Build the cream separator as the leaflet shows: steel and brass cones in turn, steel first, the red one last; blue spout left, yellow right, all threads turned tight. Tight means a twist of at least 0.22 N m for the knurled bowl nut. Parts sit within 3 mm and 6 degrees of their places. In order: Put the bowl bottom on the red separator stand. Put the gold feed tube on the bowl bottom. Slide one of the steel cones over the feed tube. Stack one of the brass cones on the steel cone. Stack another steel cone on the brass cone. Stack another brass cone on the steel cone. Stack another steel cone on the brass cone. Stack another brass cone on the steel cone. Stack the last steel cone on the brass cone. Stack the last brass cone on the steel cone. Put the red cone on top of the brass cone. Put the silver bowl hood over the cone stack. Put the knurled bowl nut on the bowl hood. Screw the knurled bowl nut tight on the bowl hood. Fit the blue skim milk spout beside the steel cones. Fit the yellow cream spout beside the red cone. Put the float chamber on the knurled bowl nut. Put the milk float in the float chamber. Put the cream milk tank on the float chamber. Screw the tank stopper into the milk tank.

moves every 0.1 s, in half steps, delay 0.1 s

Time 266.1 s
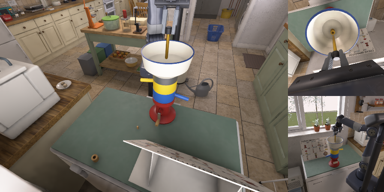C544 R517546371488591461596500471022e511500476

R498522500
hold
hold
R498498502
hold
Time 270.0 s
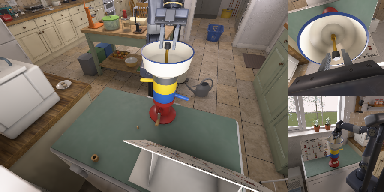C544 R517559370488591461596500471041e511500476

hold
hold
R500480500500500500504
R498460502500500500511
R499444506
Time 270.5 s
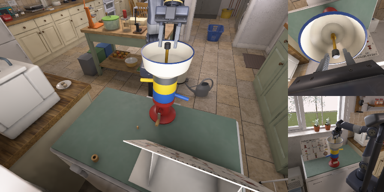C544 R517556370488591461596500471050e511500476

R498436514500500498508
R496446539
R495462564500500500509
R496472582
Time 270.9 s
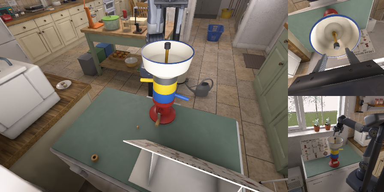C544 R517544377489591461596499471065e510500480

R495482590500500500507
R495486588
R495488580502500500503
R496492560
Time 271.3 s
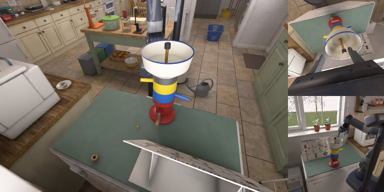C544 R516540396489591460596499472079e507502498

R496494539
R499496518
hold
hold
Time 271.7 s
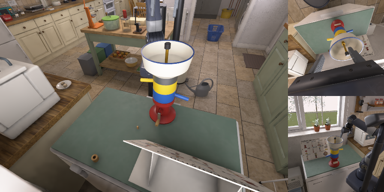C544 R515539403489591461596500472079e505504506

hold
hold
R498500500
hold
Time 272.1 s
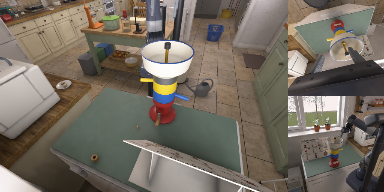C544 R515539403489591461596500472079e505504506

hold
hold
hold
hold
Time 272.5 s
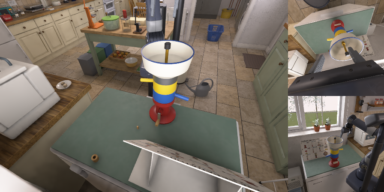C544 R515539403489591461596500472079e505504506

done
